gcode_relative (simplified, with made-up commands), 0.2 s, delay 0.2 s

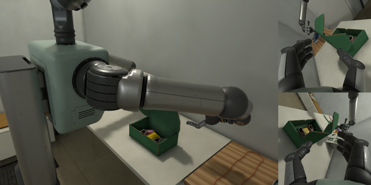R 589 -167 238, -26 93 -26, 41 36 84, 69, tips 0 -44 145, 23 43 146, 0 43 147, -23 43 147. L 606 211 241, -24 -95 -21, -54 31 -78, 70, tips 0 44 145, 23 -43 147, 0 -43 147, -23 -43 147. Base. Camera -161 -653 702, 59 71 -38, 78 -63 2

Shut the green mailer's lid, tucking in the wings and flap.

T1 G91 G1 X-7.3 Y10.7 Z-0.1 A0.2 B-1.8 C-0.5 S70.1
T2 G91 G1 X-26.7 Y-13.7 Z-2.2 A0.4 B-6.1 C0.5 S70.0
